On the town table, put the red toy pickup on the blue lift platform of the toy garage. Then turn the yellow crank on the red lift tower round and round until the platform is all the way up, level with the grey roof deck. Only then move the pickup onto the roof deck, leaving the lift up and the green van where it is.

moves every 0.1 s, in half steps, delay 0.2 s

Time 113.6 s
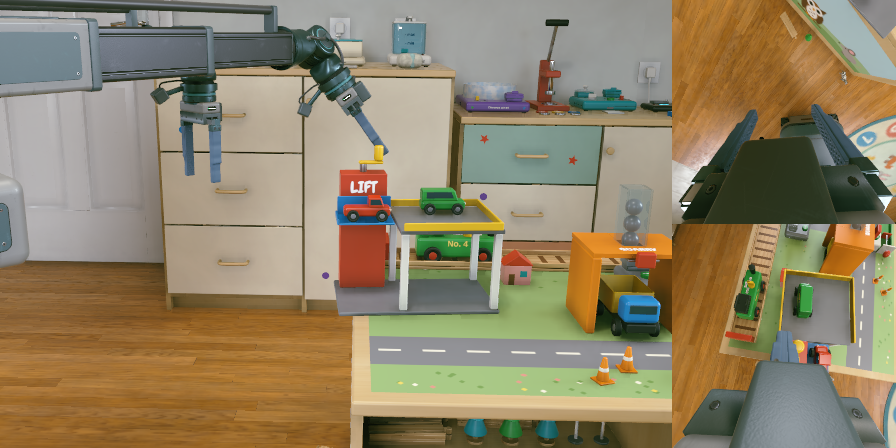C515 R524556605558581503505500400000e474505582 L435568596500600500567500426080e416505580

R489496506
hold
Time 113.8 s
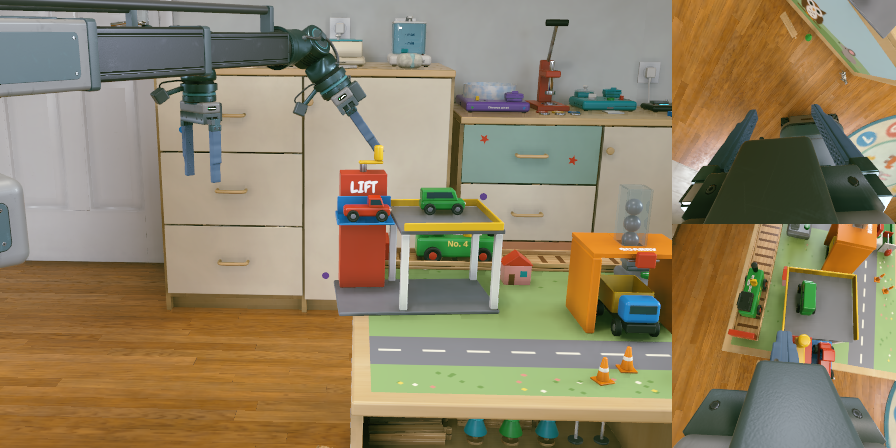C515 R521556608558581503505500400000e472505584 L435568596500600500567500426080e416505580

hold
R479490500501500496540
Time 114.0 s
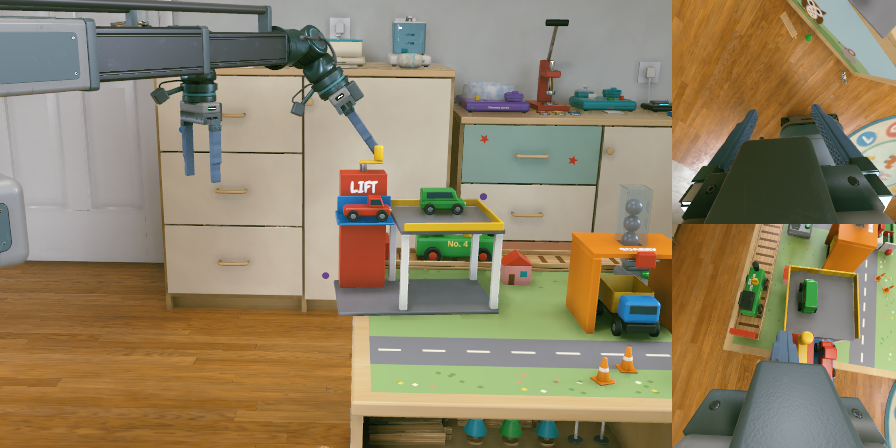C515 R521556608558581503505500400000e471505584 L435568596500600500567500426080e416505580

R460484497502502491540
R450476478502502486540
R457474452500502484540
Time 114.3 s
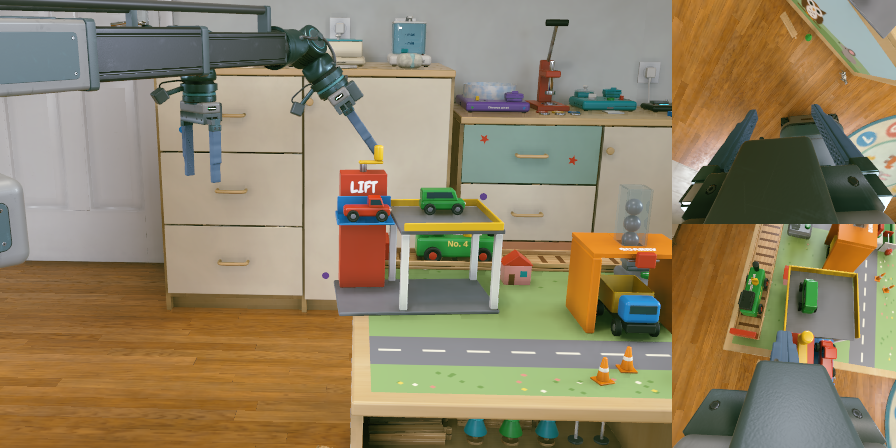C515 R518556608560580503505500400000e466505583 L435568596500600500567500426080e416505580

R474474430500502484537
R493478420501502487500
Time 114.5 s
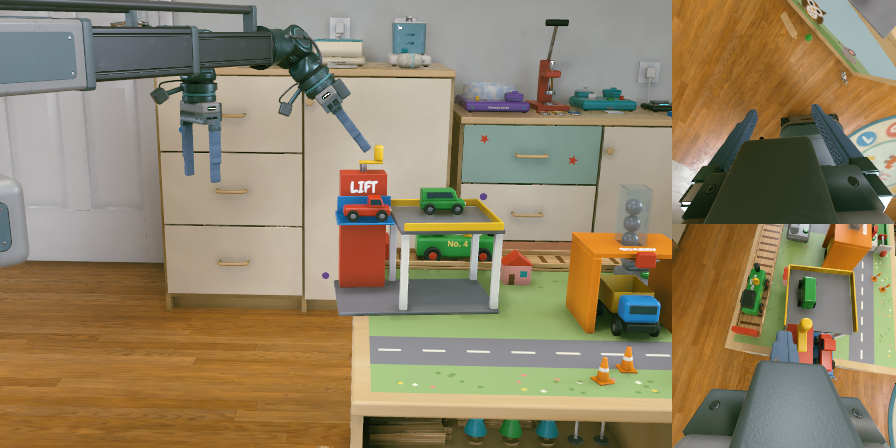C515 R515554607563578503504500400005e463505582 L435568596500600500567500426080e416505580

R505480415502500489500
R508480417501500490500
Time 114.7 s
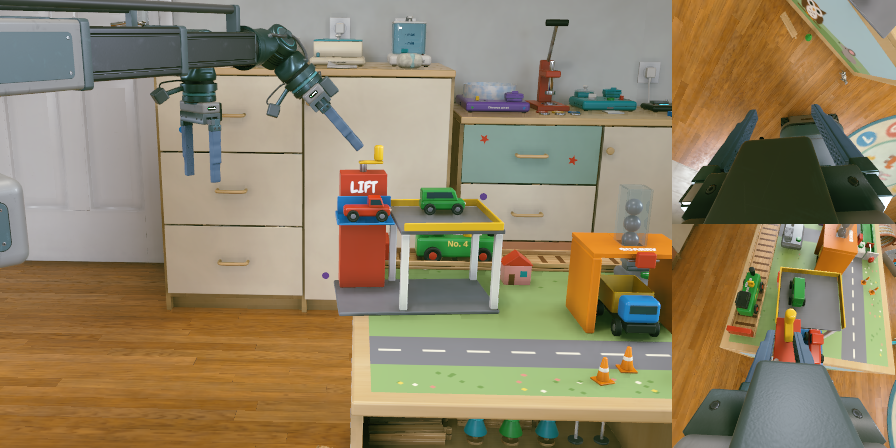C515 R511551598568573503504500400041e456505571 L435568596500600500567500426080e416505580

R505484436499500492500
R502488462
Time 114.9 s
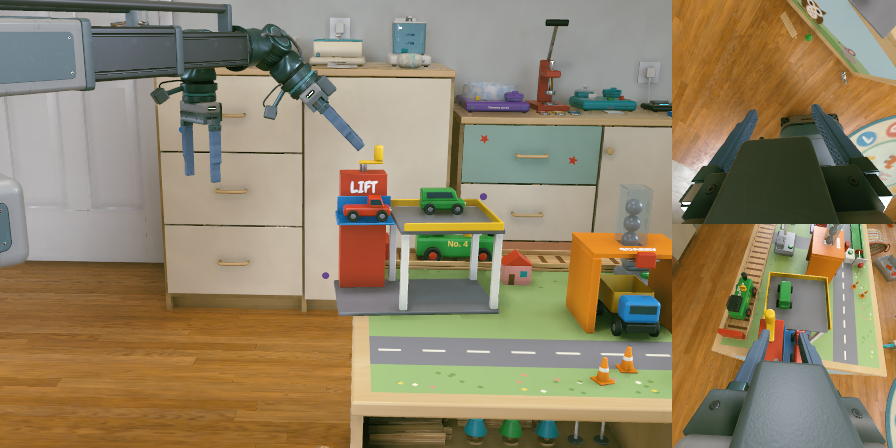C515 R512550589571571503504501400042e455505562 L435568596500600500567500426080e416505580

R502492483500500497500
hold
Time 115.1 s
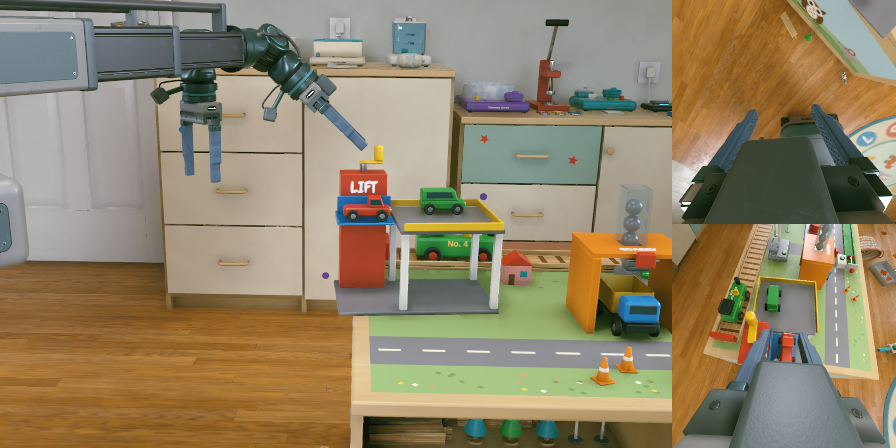C515 R513549583572569503504500400042e454505558 L435568596500600500567500426080e416505580

R500496497
hold
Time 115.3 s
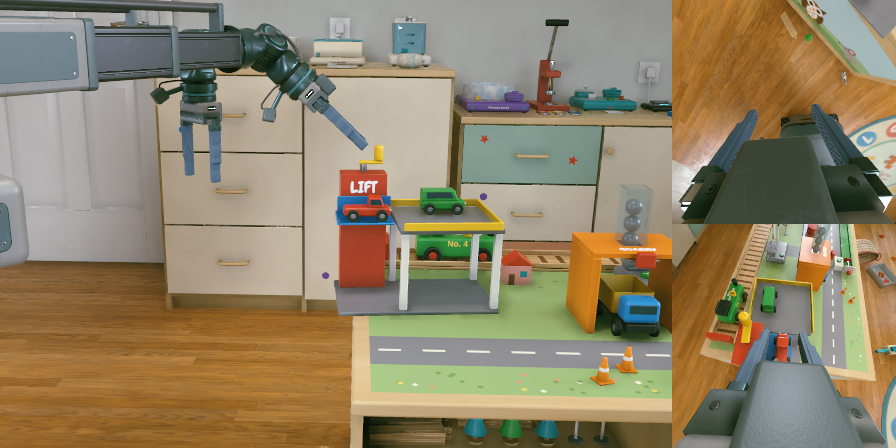C515 R513548582573568503504500400042e454505558 L435568596500600500567500426080e416505580

R498498499
R498506499e500510503 L498506499e500510500
R498520499e500524503 L498520499e500524500
R498538499e503538503 L500538500e500538500
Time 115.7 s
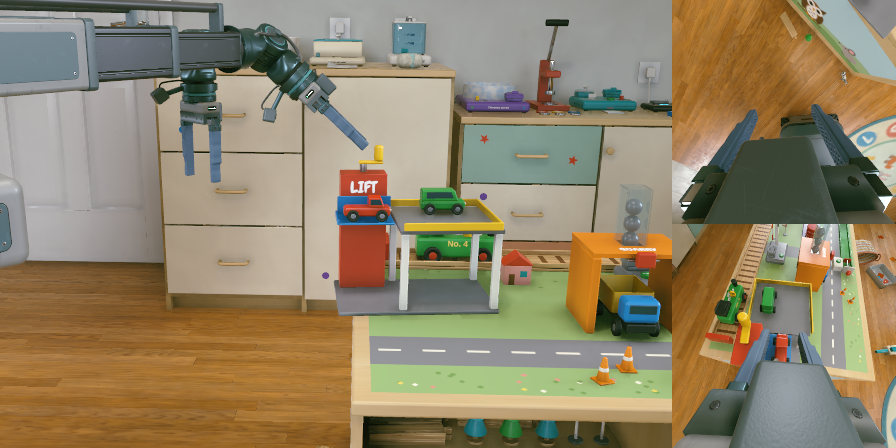C515 R513548582573568503504500400042e454506558 L435568596500600500567500426080e416506580

R500550500e506546502 L500550500e500546500
R500556500e507548504 L498558499e500548500
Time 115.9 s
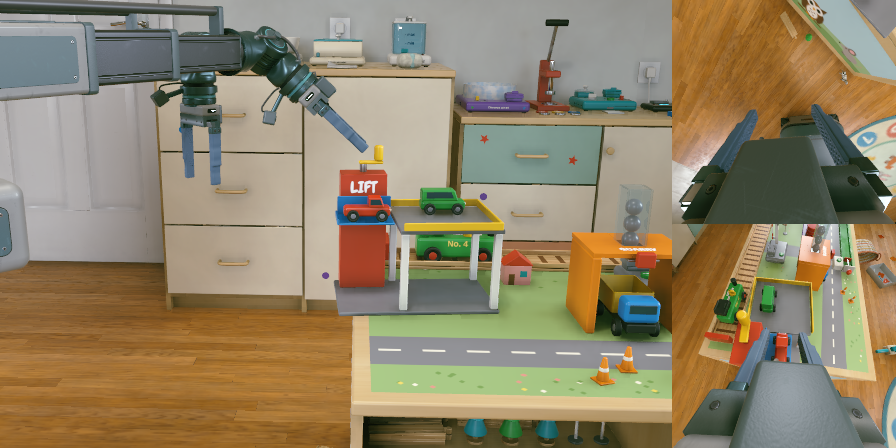C515 R513550581573568503504500400042e454507558 L435570596500600500567500426080e416507580

R498554499e506546502 L498556499e500546500
R498552499e504546501 L500556497e500546500
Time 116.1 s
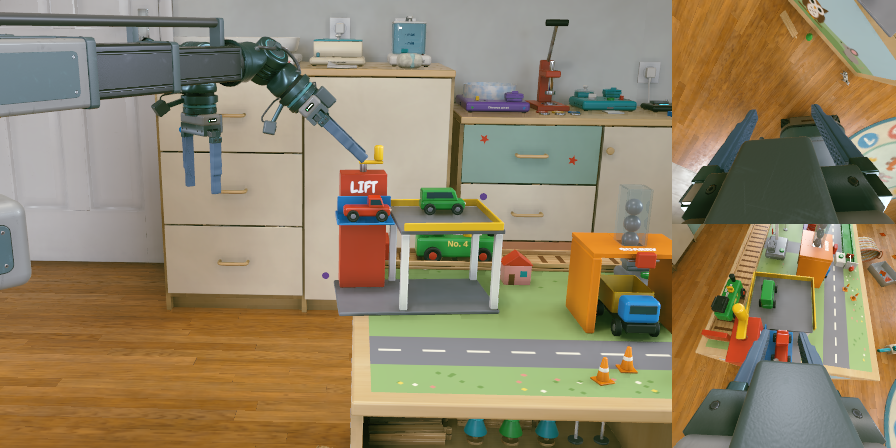C515 R513557582572569503504500400042e455515558 L435576596500600500567500426080e416515580

R500550497e502546501 L501556498e500546500
R500544497e499546502 L498552499e500546500
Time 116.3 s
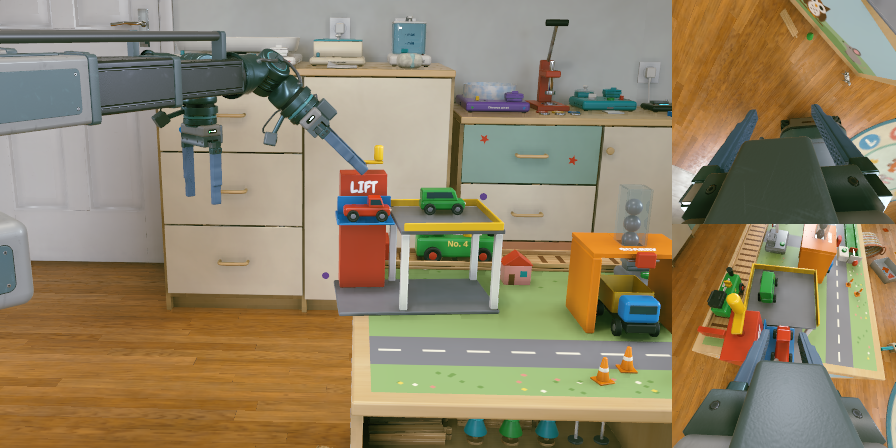C515 R513562582572570503504500400042e455520558 L435581596500600500567500426080e416520580

R498534499e494546500 L498542499e500546500
R498518499e496526502 L498524499e500526500
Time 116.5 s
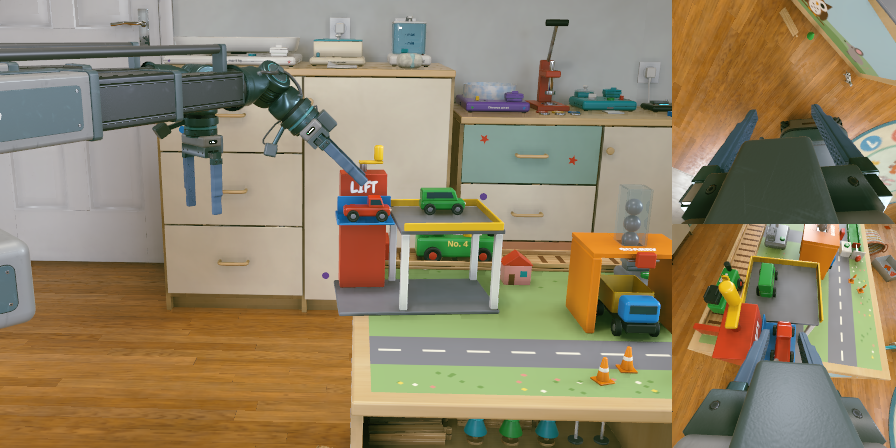C515 R513567582572570503504500400042e455525558 L435586596500600500567500426080e416525580

hold
hold
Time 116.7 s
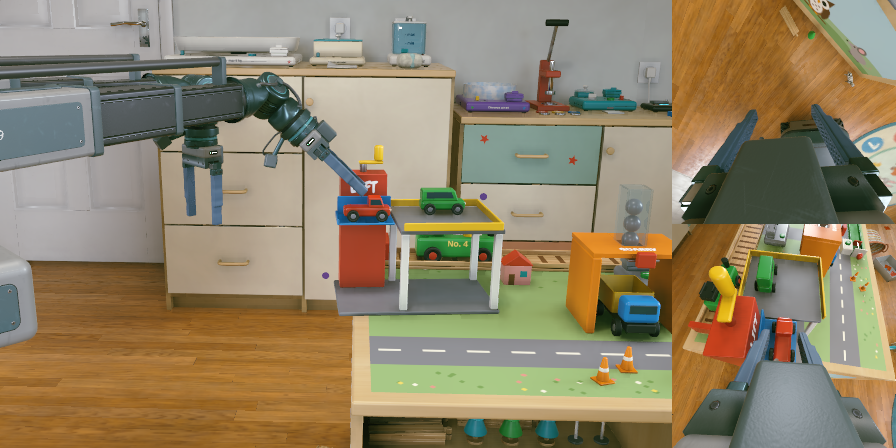C515 R513570582573569503504500400042e454527558 L435590596500600500567500426080e416527580

hold
R500496500
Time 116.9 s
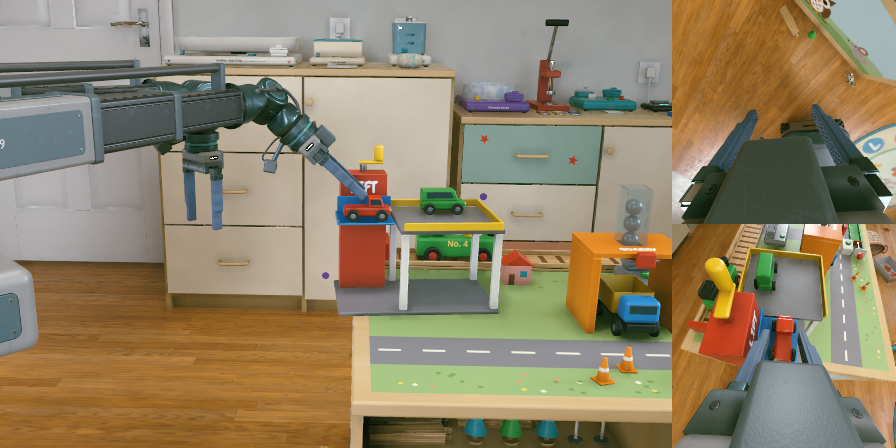C515 R513571581573568503504500400042e454528558 L435591596500600500567500426080e416528580

hold
R503506500500500506500
R506518500500500516500
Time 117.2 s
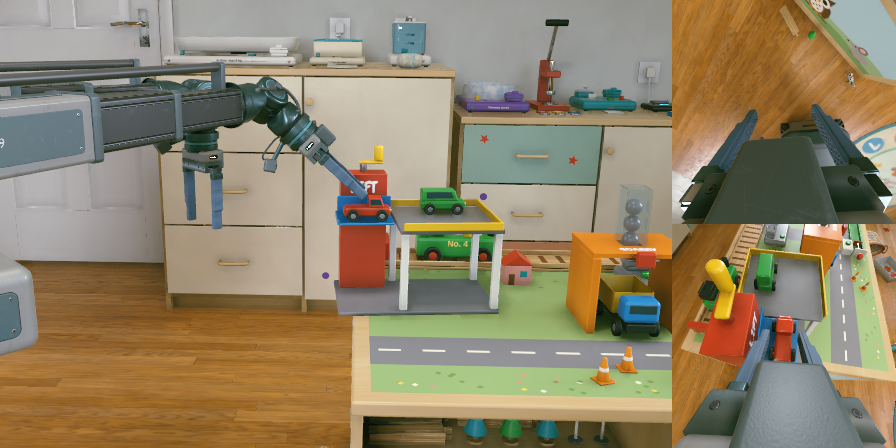C515 R513571582573568503504500400042e454528558 L435591596500600500567500426080e416528580

R508530499499500523500
R508534499499500526500
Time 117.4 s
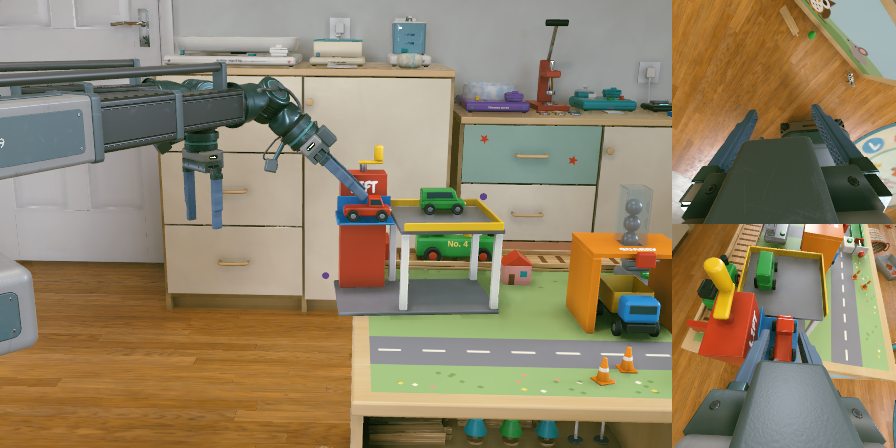C515 R514573582570572503504500400042e457528558 L435591596500600500567500426080e416528580

R508528499500500524500
R506518500500500518500
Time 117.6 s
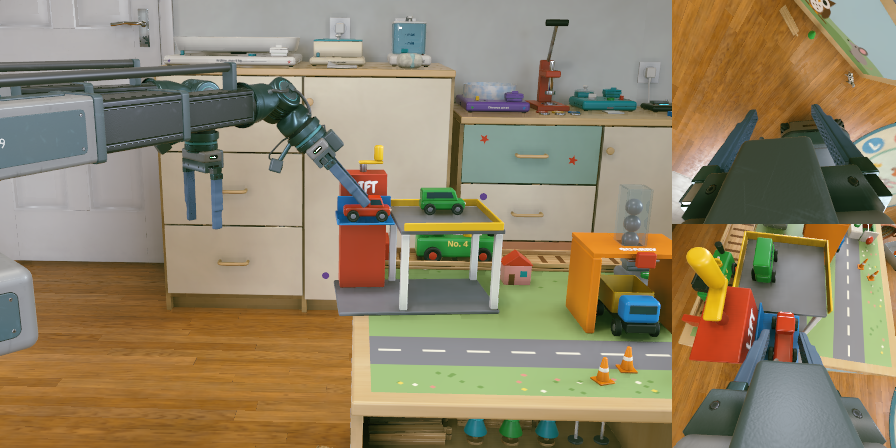C515 R515577582563578502504500400042e461528559 L435591596500600500567500426080e416528580

R501508498
hold
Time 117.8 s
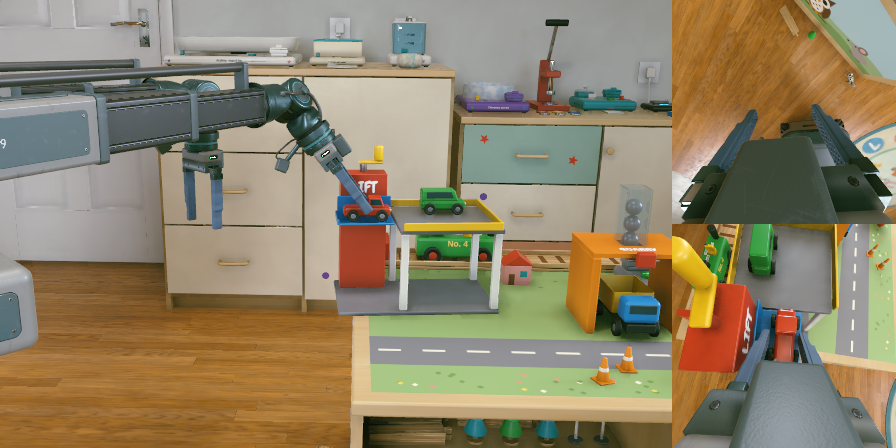C515 R515580582557582502504500400042e465528559 L435591596500600500567500426080e416528580

hold
hold
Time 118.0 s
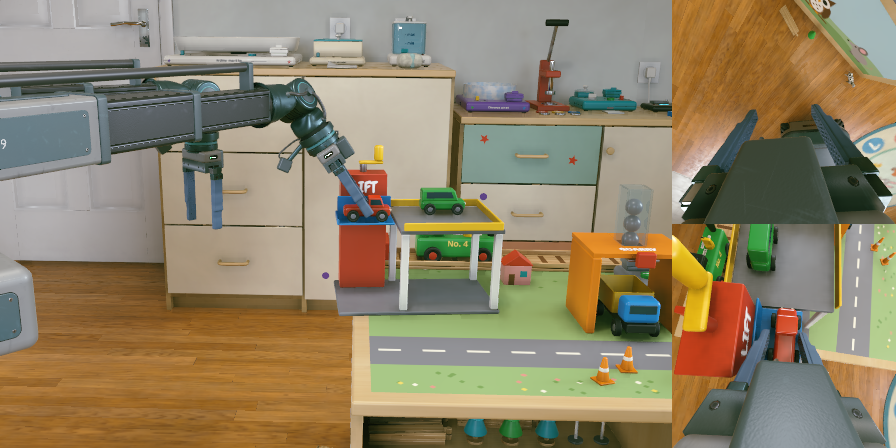C515 R515580582556583502504500400042e466528559 L435591596500600500567500426080e416528580

R500496500500500500483
hold
R498496499
hold
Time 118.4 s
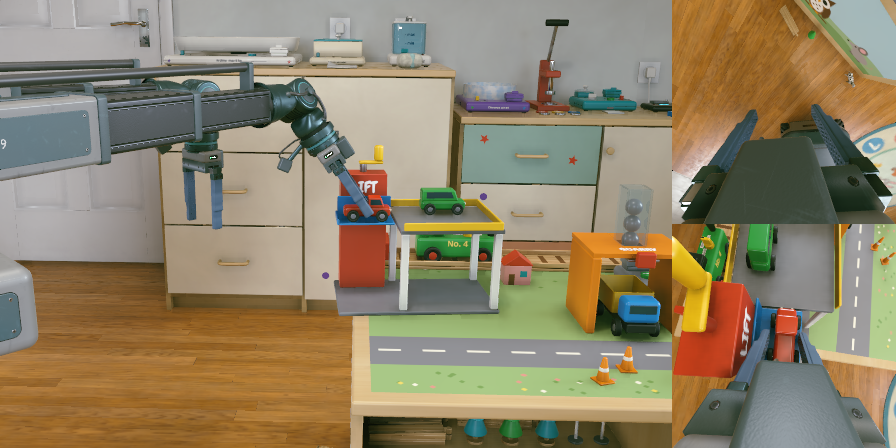C515 R516580582556583502504500400042e466528559 L435591596500600500567500426080e416528580

hold
hold
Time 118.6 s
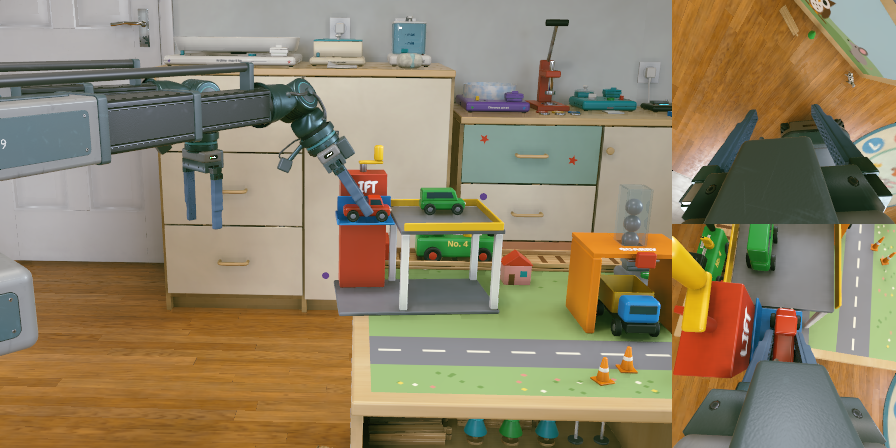C515 R515580582556583502504500400030e466528559 L435591596500600500567500426080e416528580

hold
R500496500500500500493
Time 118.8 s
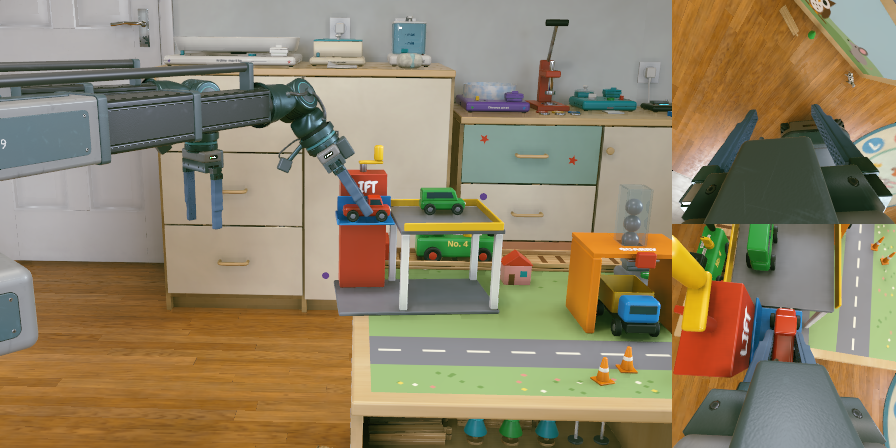C515 R515580582556583502504500400029e466528559 L435591596500600500567500426080e416528580

R500496500500500500504
hold
R498496499
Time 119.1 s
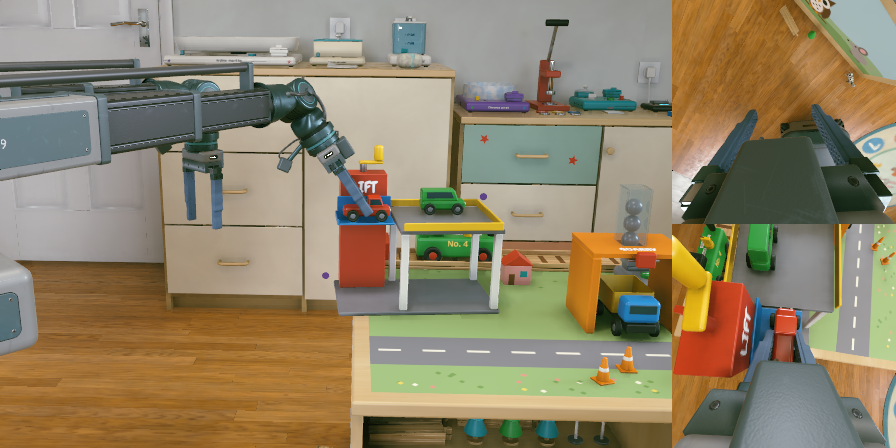C515 R515580582556583502504500400029e466528559 L435591596500600500567500426080e416528580

hold
hold
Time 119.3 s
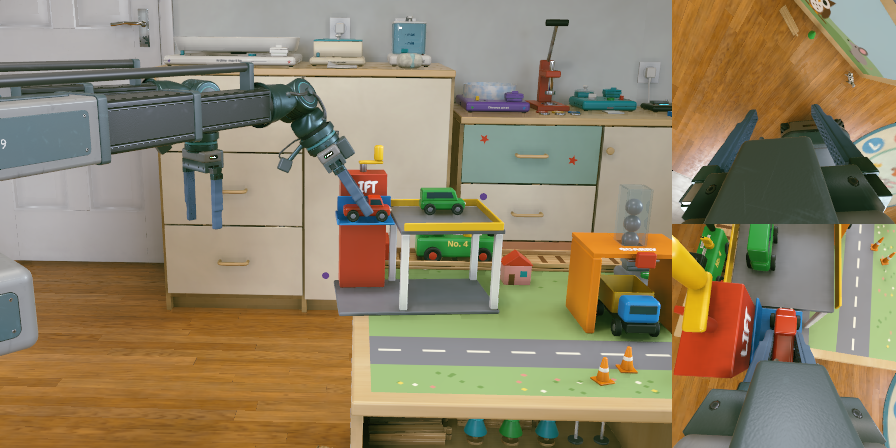C515 R516580582556583502504500400029e466528559 L435591596500600500567500426080e416528580

hold
hold
